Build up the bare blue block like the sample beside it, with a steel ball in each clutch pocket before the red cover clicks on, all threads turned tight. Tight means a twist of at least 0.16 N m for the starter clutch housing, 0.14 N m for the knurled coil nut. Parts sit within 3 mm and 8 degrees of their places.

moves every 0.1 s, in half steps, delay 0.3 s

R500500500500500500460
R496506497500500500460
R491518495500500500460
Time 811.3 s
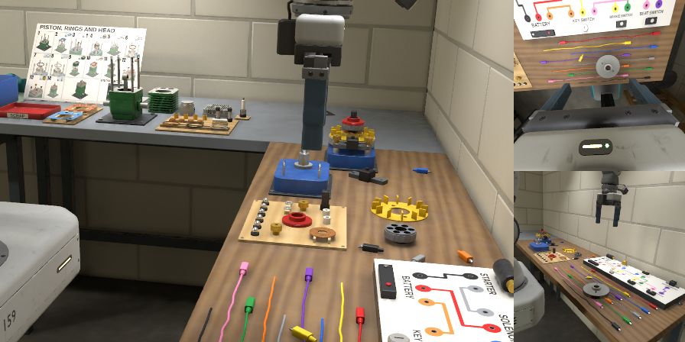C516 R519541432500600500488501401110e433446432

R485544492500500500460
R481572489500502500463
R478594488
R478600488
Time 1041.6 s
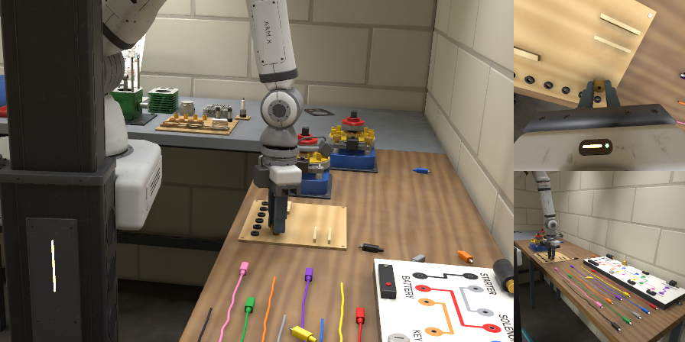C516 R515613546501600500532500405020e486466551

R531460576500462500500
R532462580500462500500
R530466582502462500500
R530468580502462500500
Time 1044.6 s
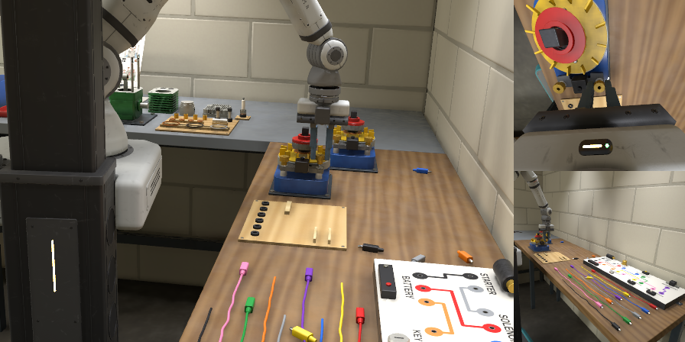C516 R539597612500600501599500487020e484468588

hold
hold
hold
hold
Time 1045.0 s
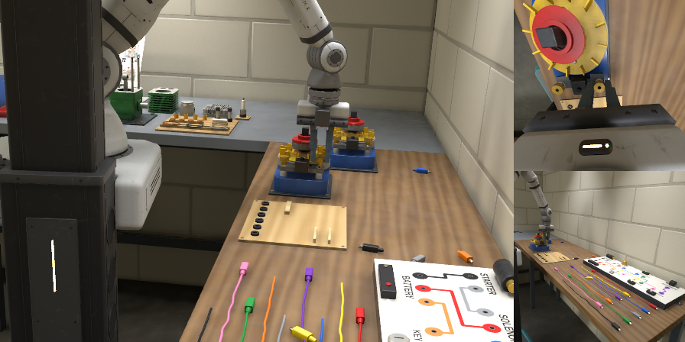C516 R539598612500600500599500487020e485468588

hold
R500500500500544500500
R500500500500588500500
R500500500500612500500
R500500500500614500500
R500500500500614500500
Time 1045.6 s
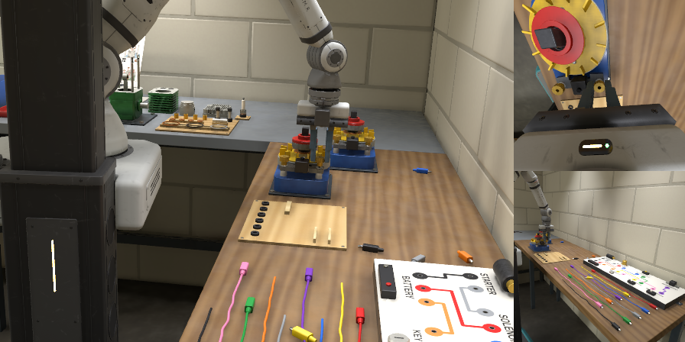C516 R539598612500600500595500469020e485468588

R500500500502614500500
R500500500502614500500
R500500500500616500500
R500500500502616500500
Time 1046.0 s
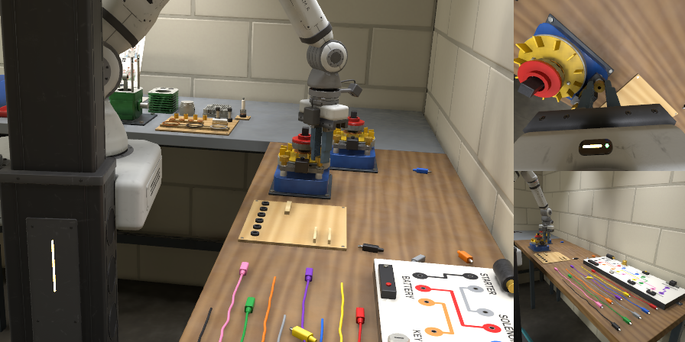C516 R540598612500600500546500411020e485468588

R500500500502614500500
R500500500502614500500
R500500500502614500500
R500500500502614500500
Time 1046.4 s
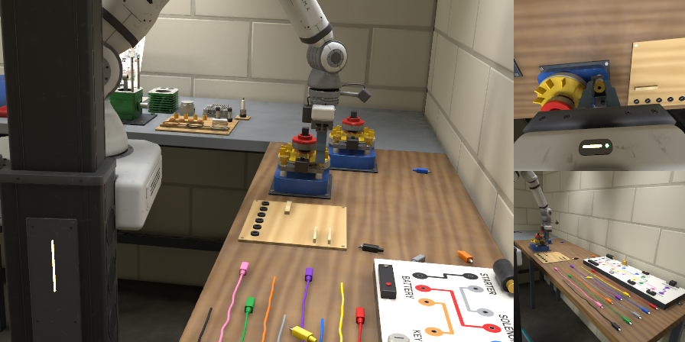C516 R540598612500600501468501405020e485468588

R500500500502614500500
R500500500502616500500
R500500500500616500500
R500500500500614500500
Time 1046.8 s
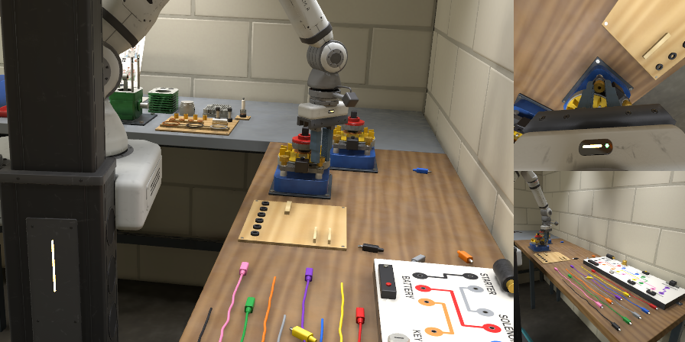C516 R539598612500600501411501455020e485468588

R500500500500614500500
R500500500500614500500
R500500500500608500500
R500500500500570500500
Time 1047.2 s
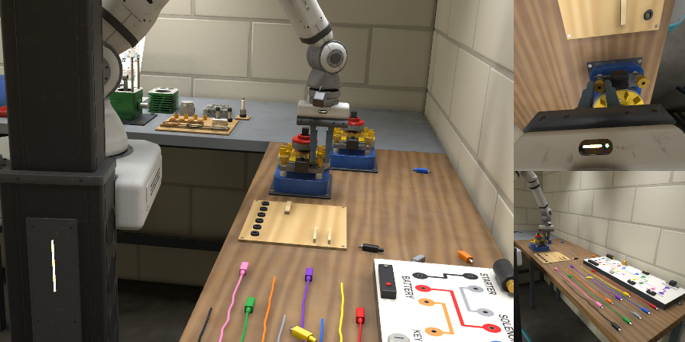C516 R539598612500600501405500532020e485468588

R500500500500530500500
hold
hold
R502500500500500500510
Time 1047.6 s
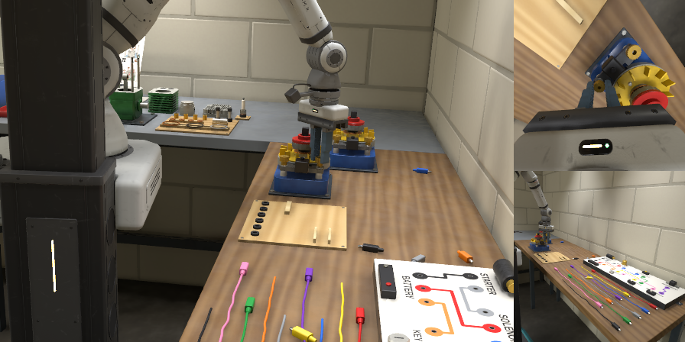C516 R539598612501600500440500580020e485468588

R500500500500500500505
hold
R500500500
R500500500500492500500
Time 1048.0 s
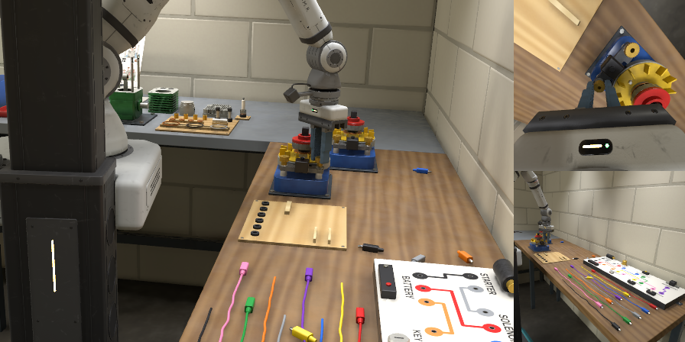C516 R539598612501600500441500581024e485468588

R500500500500454500500
R500500500500412500500
R500498500500386500500
R500498500500380500500
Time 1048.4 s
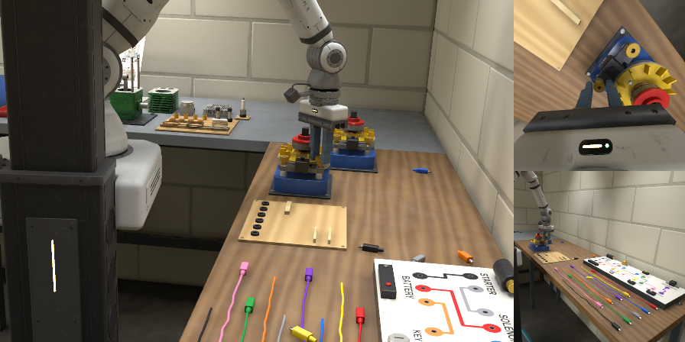C516 R539598612501600500433500574025e485468588

R500500500500380500500
R500500500500380500500
R500500500500378500500
R500500500500378500500
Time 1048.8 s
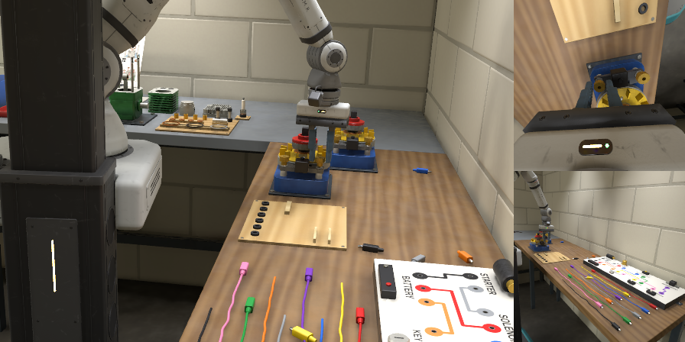C516 R539598612501600501400500503025e485468588

R500500500500380500500
R500500500500380500500
R500500500500380500500
R500500500500380500500
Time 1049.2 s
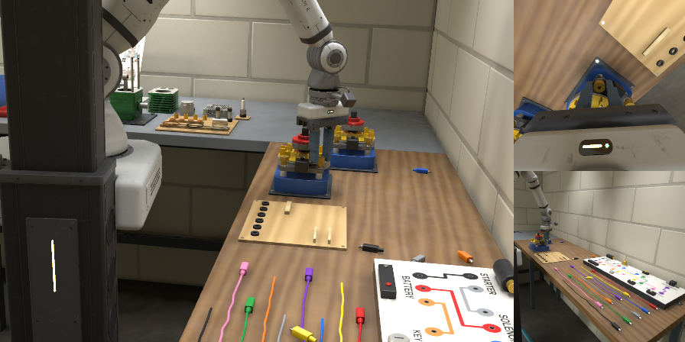C516 R539598612500600501431501428025e485468588

R500500500500380500500
R500500500500378500500
R500498500500378500500
R500498500500380500500
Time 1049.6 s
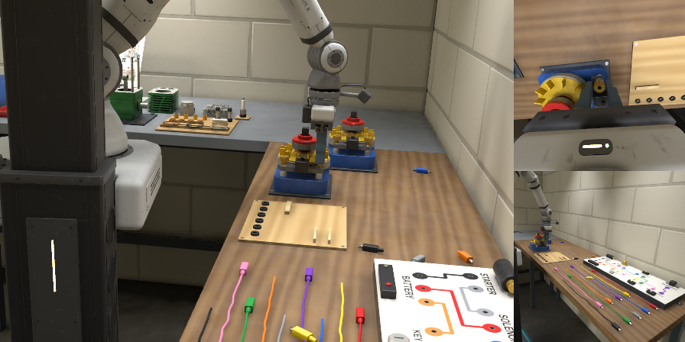C516 R540598612500600501506501400025e485468588

R500500500500380498500
R500500500500380498500
R500500500498378500500
R500500500498380500500
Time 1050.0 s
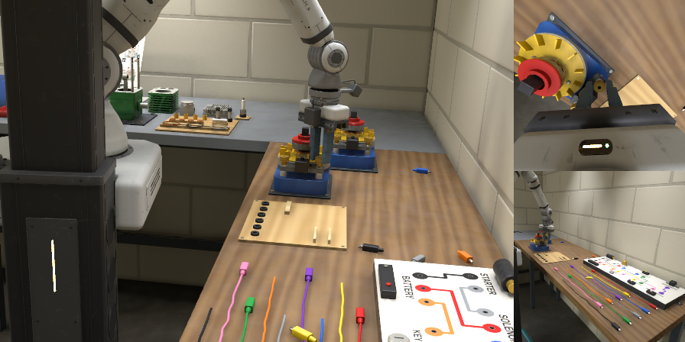C516 R540598612500600501578501438025e485468588

R500500500500380500500
R500500500500380500500
R500498498500378500500
R500500500500380500500
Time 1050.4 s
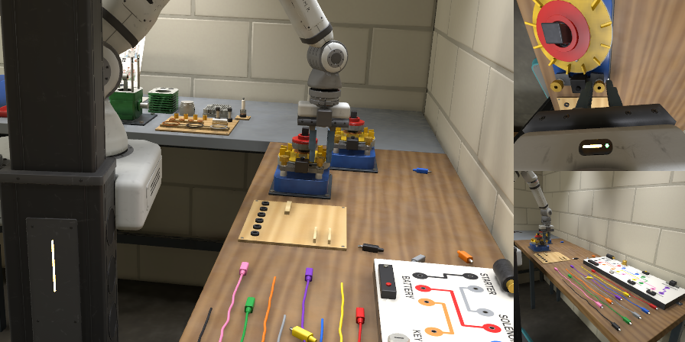C516 R540598612500600500599500516025e485468588

R500500500500380500500
R500500500500380500500
R500500500500378500500
R500500500500386500500
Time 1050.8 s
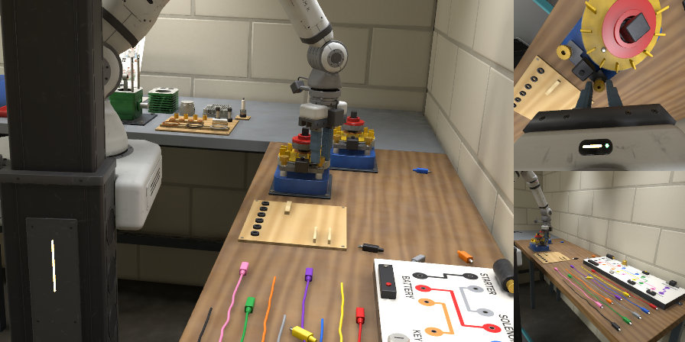C516 R540598612500600500555500584025e485468588

R500500500500426500500
R500500500500470500500
hold
hold
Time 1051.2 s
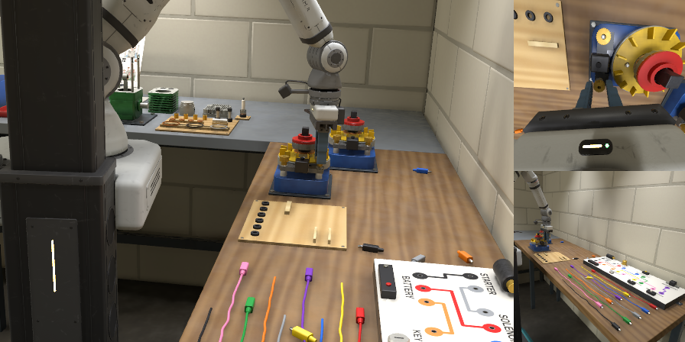C516 R540598612500600500485500599025e485468588

R500498500500500500475
hold
hold
hold
R500500500500508500500
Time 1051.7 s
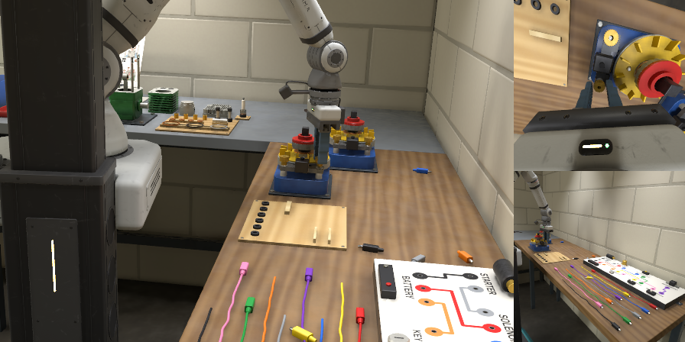C516 R540598612500600500483500599021e485468588

R500500500500546500500
R500500500500590500500
R500500500500614500500
R500500500500620500500
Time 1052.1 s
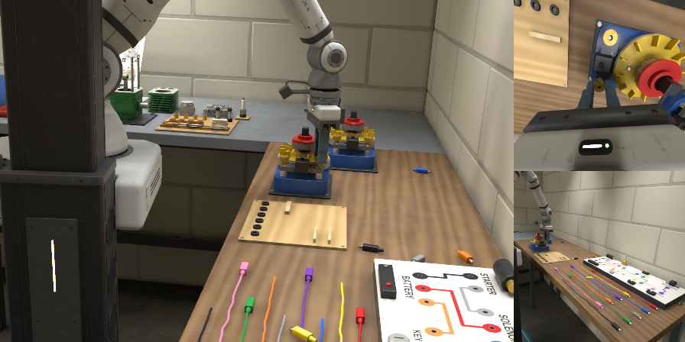C516 R540598612500600500494500600020e485468588

R500500500500620500500
R500500500500620500500
R500500500500620500500
R500500500500622500500
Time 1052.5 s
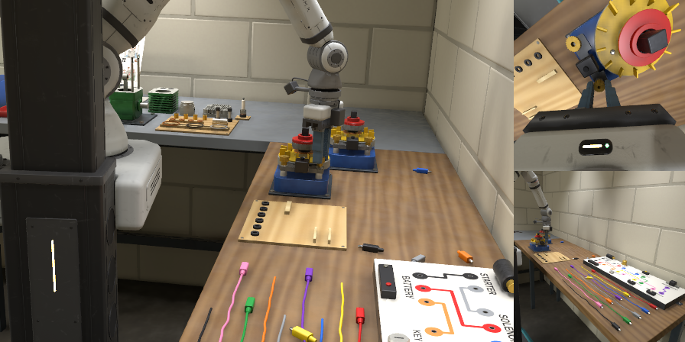C516 R540598612500600500568500574020e485468588

R500500502500622500500
R500500502500620500500
R500500502500620500500
R500500502500620500500
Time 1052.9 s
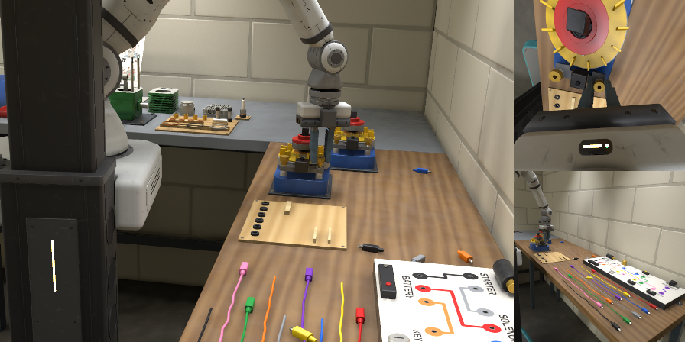C516 R539598612500600500600500499020e485468588

R500500502500620500500
R500500500500620500500
R502500500500622500500
R502500500500622500500
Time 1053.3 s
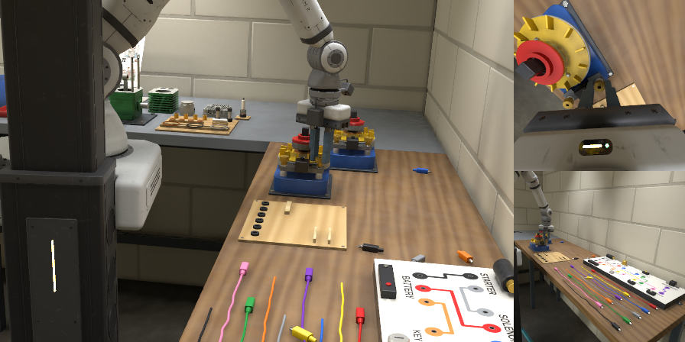C516 R539598612500600500567500426020e485468588

R502500500500620500500
R502500500500620500500
R502500500500620500500
R502500500500620500500
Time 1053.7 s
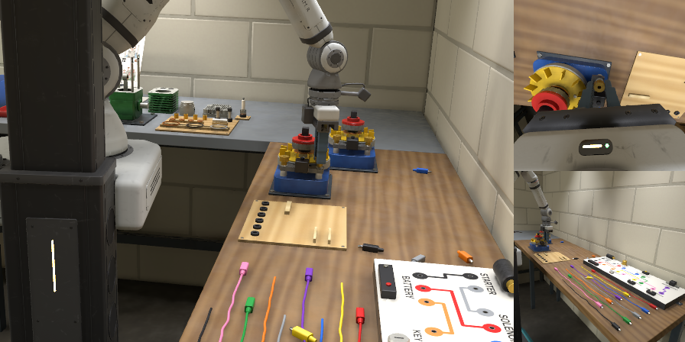C516 R539598612500600501490501400020e485468588

R502500500500620500500
R502500500500620500500
R500500500500622500500
R500500498500622500500
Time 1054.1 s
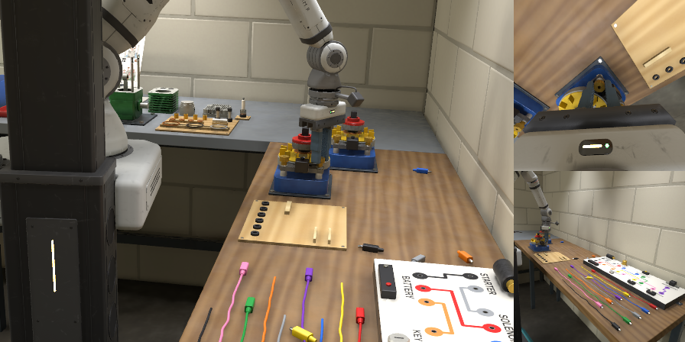C516 R539598612500600501420501440020e485468588

R500500498500620500500
R500500498500620500500
R500500498500620500500
R500500500500614500500
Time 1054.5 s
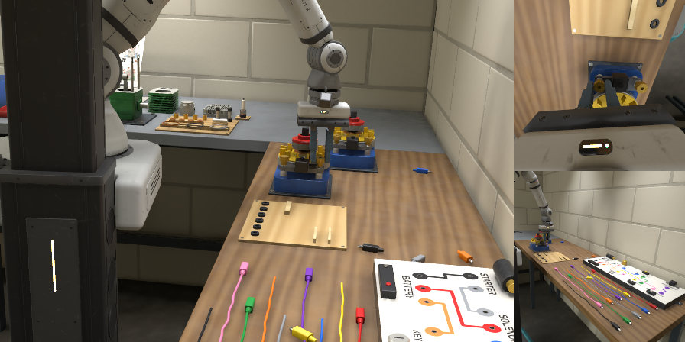C516 R539598612500600501402500519020e485468588

R500500500500574500500
R500500500500532500500
hold
hold
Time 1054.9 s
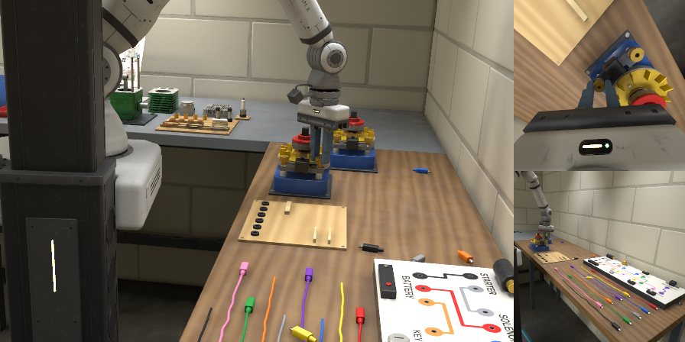C516 R540598612500600500439500579020e485468588

R500500500500500500510
R500500500500500500505
hold
hold
R500500500500492500500
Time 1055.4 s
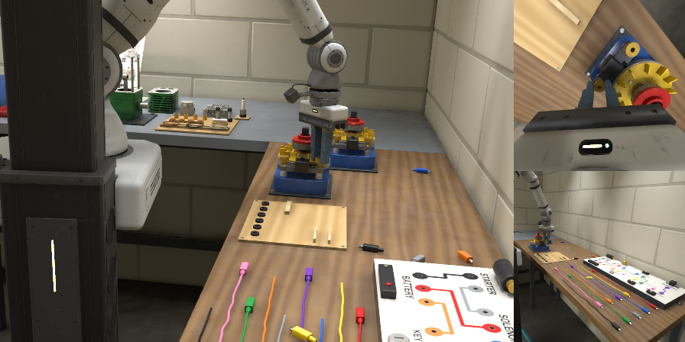C516 R540598612500600500441500581020e485468588

R500500500500454500500
R500500500500410500500
R500500500500384500500
R500498500500380500500
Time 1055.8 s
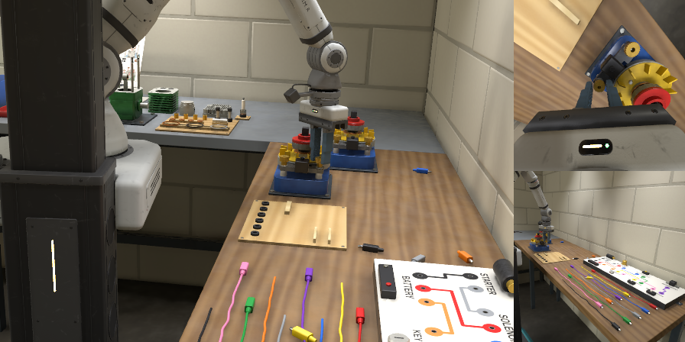C516 R540598612500600500438500578025e485468588

R500498500500380500500
R498500500500380500500
R498500500500380500500
R500500500500380500500
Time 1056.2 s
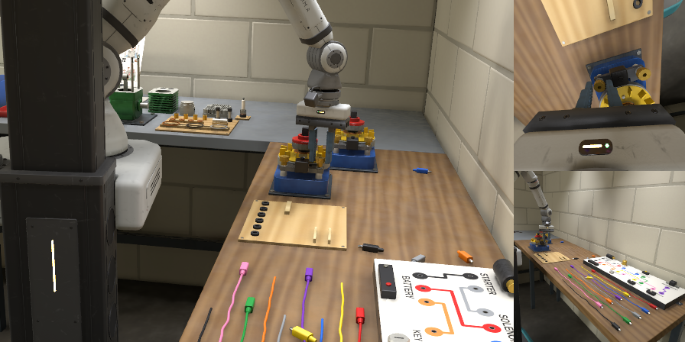C516 R540598612501600501401500513025e485468588

R500500498500378500500
R500500500500378500500
R500500500500380500500
R500500500500380500500
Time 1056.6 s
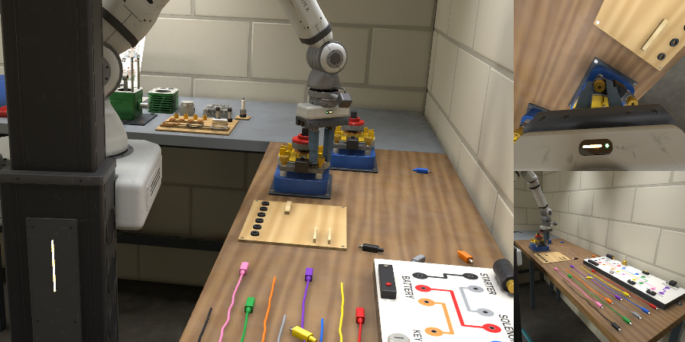C516 R539598612501600501424501435025e485468588

R500500500500380500500
R500500500498380500500
R500498500498380500500
R500498500500378500500
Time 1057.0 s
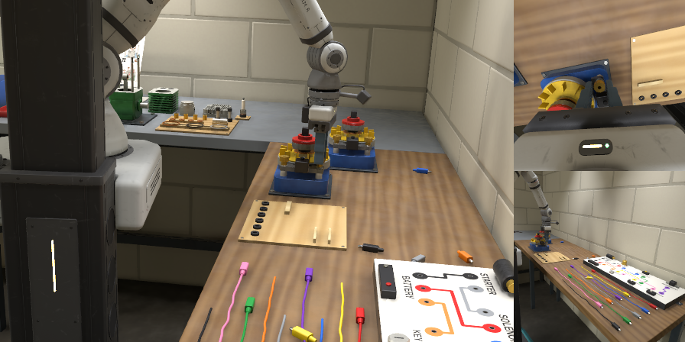C516 R539598612500600501497501400025e485468588

R500500500500378500500
R500500500500380500500
R500500500500380500500
R500500500500380500500
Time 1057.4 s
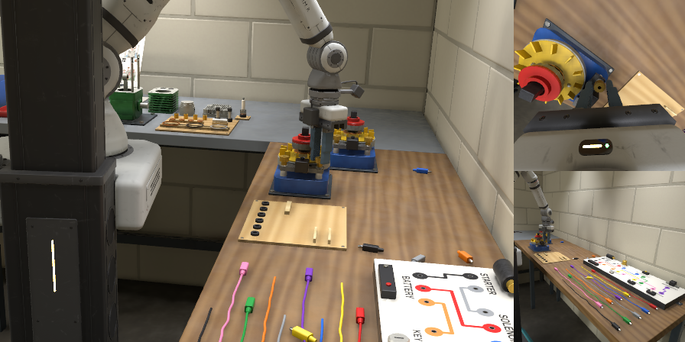C516 R539598612500600501572501431025e485468588

R500500498500380500500
R500500500500380500500
R500500500500378500500
R500500500500378500500
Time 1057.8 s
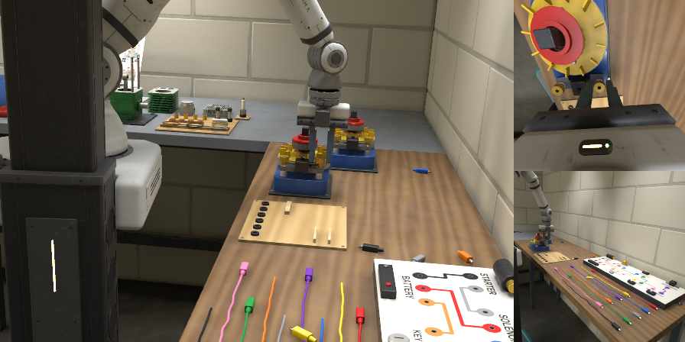C516 R540598612500600500600500506025e485468588

R500500500500380500500
R500498500500380500500
R500498500500380498500
R500500500500386498500
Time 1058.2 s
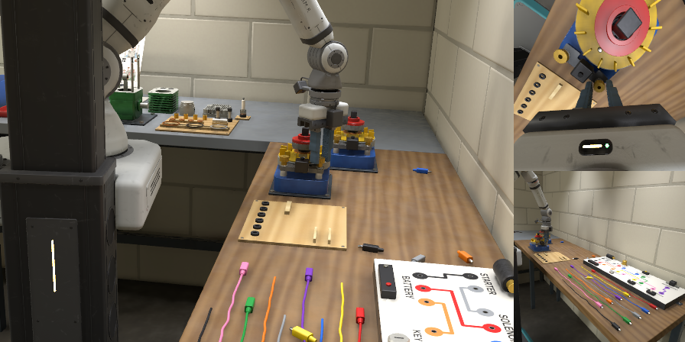C516 R540598612500600500562500578025e485469588

R500500500500426500500
R500500500500468500500
hold
R498500500500500500500
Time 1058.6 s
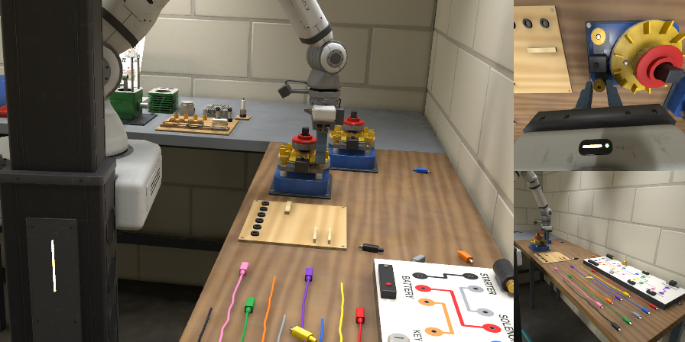C516 R540598612501600500488500599025e485468588

R500500500
R500500500500500500475
hold
hold
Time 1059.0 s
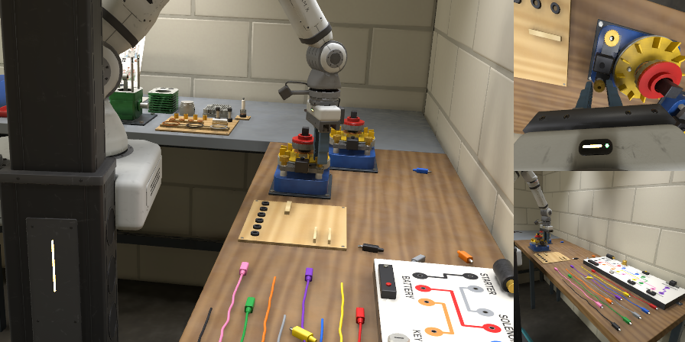C516 R539598612501600500482500598025e485468588

hold
hold
hold
R500500500500526500500
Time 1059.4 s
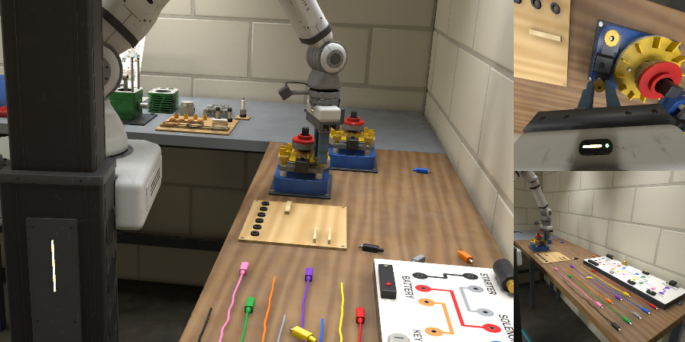C516 R539598612501600500482500598020e485468588

R500500500500570500500
R500500500500606500500
R500500500500618500500
R500500500500620500500
R500500500500620500500
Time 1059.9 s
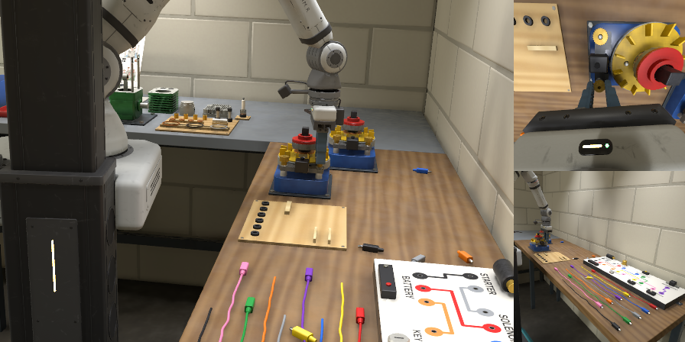C516 R539598612501600500522500598020e485468588

R500500500500620500500
R500500500500620500500
R500500500502622500500
R500500500502622500500
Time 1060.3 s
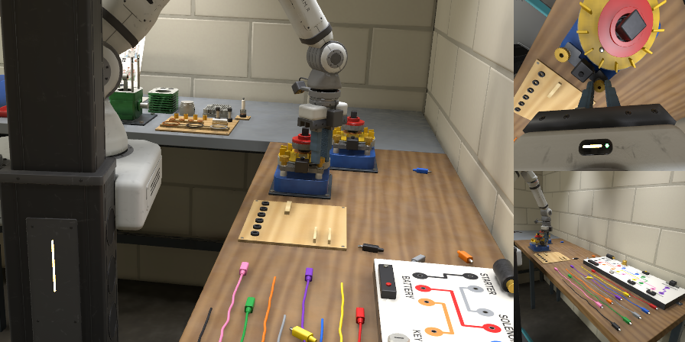C516 R539598612500600500587500550020e485468588

R500500500500620500500
R500500500500620500500
R500500500500620500500
R500500500500622500500
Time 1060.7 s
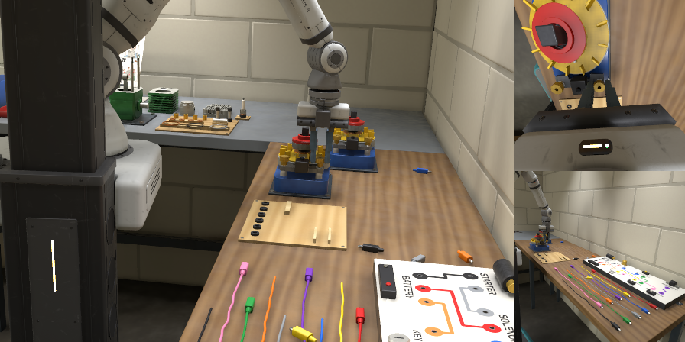C516 R539599612500600500595500469020e485468588

R500500500500622500500
R500500500500620500500
R500500500500620500500
R500500500500620500500
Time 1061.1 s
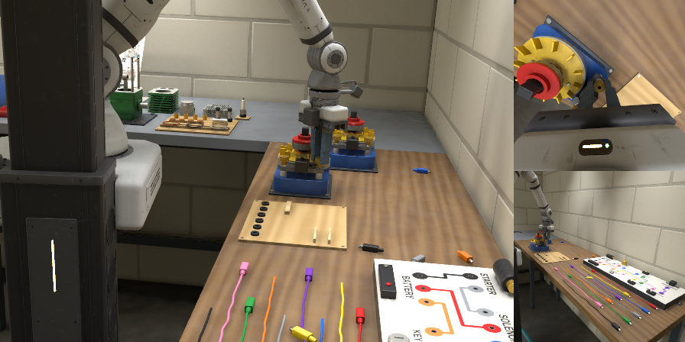C516 R539599612500600500541500409020e485468588

R500500500500622500500
R500500500500622500500
R500500500500620500500
R500500500500620500500
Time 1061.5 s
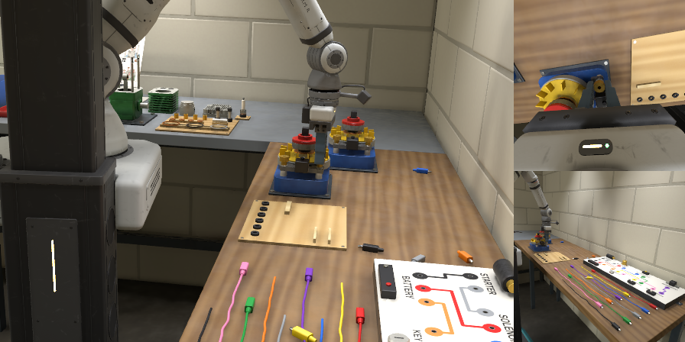C516 R539599612500600501460501408020e485468588

R500500500500620500500
R500500500500622500500
R500500500500620500500
R500500500500620500500
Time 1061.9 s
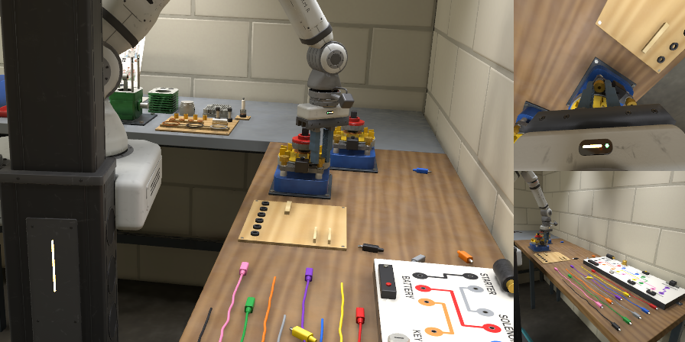C516 R539599612500600500405500467020e485468588

R500500500500620500500
R500500500500622500500
R500500500500596500500
R500500500500552500500
